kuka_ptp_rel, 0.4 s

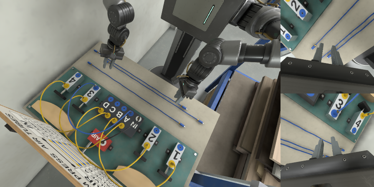R joints 110 24 -117 109 -71 -12 -55, 581 -219 138, 40 -13 -91, 67 -64 38, 24. L joints 117 24 -122 123 -61 -9 -54, 510 186 138, 32 -1 -95, -80 -54 -26, 24. Torso joints 740. Base. Camera 865 160 768, -37 -20 -91, -59 80 7

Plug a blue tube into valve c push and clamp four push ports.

R: PTP_REL {A1 -0.25, A2 -0.04, A3 -3.62, A4 -5.32, A5 -2.04, A6 6.60, A7 -18.45}
L: PTP_REL {A1 -0.17, A2 -1.97, A3 -4.94, A4 -8.12, A5 -2.61, A6 8.14, A7 -16.14}
